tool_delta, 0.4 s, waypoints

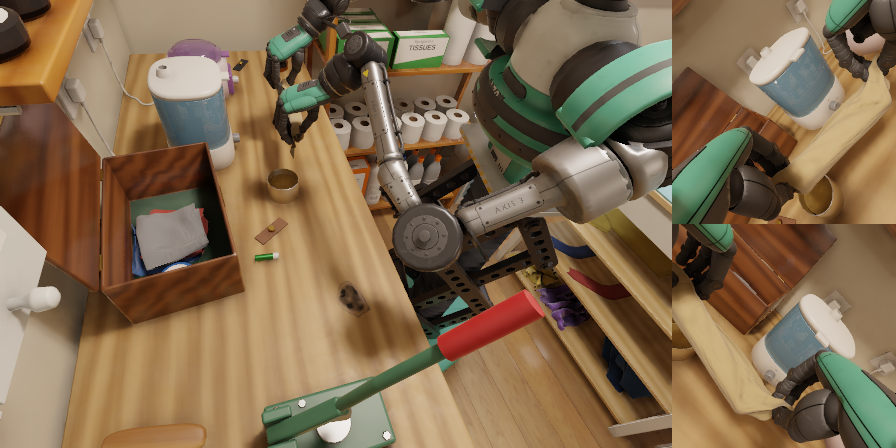R -87 446 781, -9 100 1, -88 -8 -47, 0, tips 15 41 124, 23 55 125, 6 55 124, -10 43 57, -22 41 51. L -43 445 599, -9 100 -4, 99 9 -10, 0, tips 16 -43 121, 21 -57 125, 4 -56 124, -13 -53 122, -27 -55 109. Base. Camera 614, 7 78 63, 100 -10 0

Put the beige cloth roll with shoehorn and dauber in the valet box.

R517503495500500500500t501507498i500497498m500498499r500501499l500500501 L484505496501500503501t501492497i499508497m500502499r500500500l500500500 B500500500
